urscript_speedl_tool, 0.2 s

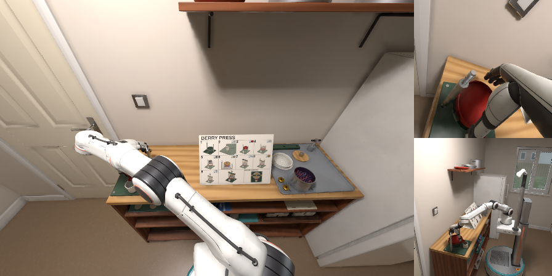R -432 652 552, 1 100 -1, 43 1 90, 136, tips 21 -21 172, 30 155 173, 6 155 175, -17 154 170, -40 152 142. Base. Camera 774, 0 65 76, 100 0 0

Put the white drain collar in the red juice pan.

speedl(in_tool([-0.047, 0.027, -0.191, 0.00, 0.00, 0.00]), a=5)
rq_move(4)
set_thumb([0.000, 0.033, 0.014])
set_index([0.000, -0.042, 0.014])
set_middle([0.000, -0.041, 0.006])
set_ring([0.000, -0.042, 0.005])
set_little([0.000, -0.030, 0.019])
set_base([0.000, 0.000, 0.00])
